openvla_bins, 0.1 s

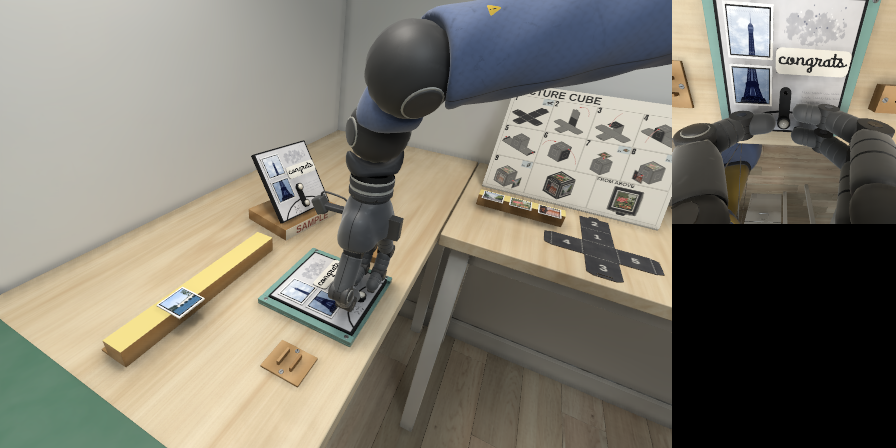R 36 110 569, -6 85 52, 48 -44 76, 18, tips 0 -21 159, 15 19 160, -15 20 160. Base. Camera 415, 7 -85 -52

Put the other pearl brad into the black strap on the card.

129 124 127 129 127 129 31 128 128 128 128 128 128 128 128 128 128 128 128
